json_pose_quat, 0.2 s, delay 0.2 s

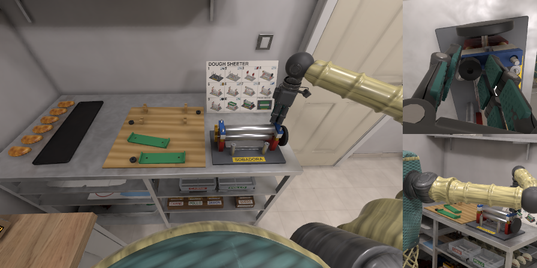R 555 -535 1031, 0 0 -100, -74 67 0, 36. Base. Head -19 45. Camera 127 -28 1498, 66 -23 -71, -32 -95 0
{"arm": {"position": [0.555, -0.535, 1.031], "rotation": [0.001, -0.407, 0.913, -0.001], "gripper": 0.036}, "base": [0.000, 0.000, 0.000], "head": [-0.330, 0.791]}

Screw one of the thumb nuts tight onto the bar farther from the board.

{"arm": {"position": [0.556, -0.535, 1.031], "rotation": [0.001, -0.710, 0.704, -0.001], "gripper": 0.037}}
